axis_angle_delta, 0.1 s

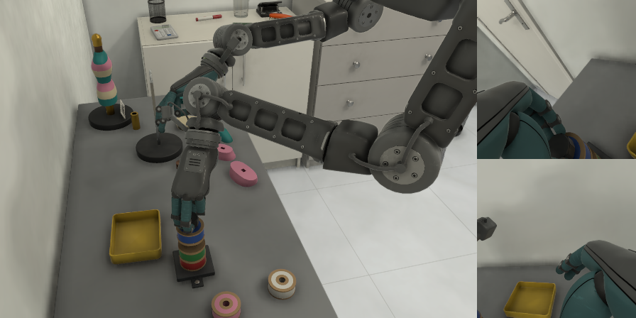R 365 -159 208, 16 62 -77, 97 -25 0, 96, tips 15 -12 123, 23 106 124, 6 106 125, -10 40 66. L 416 45 135, 2 0 -100, -49 -87 -1, 28, tips 15 -25 124, 23 -68 126, 5 -69 125, -10 -44 56. Base. Camera 517 650 702, -26 -77 -58, -95 31 0

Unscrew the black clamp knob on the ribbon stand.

right position: -0.1 0.0 0.0; thumb: 0.0 0.0 0.0; index: 0.0 0.0 0.0; middle: 0.0 0.0 0.0; ring: 0.0 0.0 0.0
left position: -0.3 0.1 -0.1; rotation: 0.06 0.19 -0.98 5.1; gripper: 4.3; thumb: -0.1 1.1 0.0; index: -0.1 -1.0 0.0; middle: 0.0 -1.1 0.0; ring: 0.0 0.2 0.3
base: 0.0 0.0 0.0
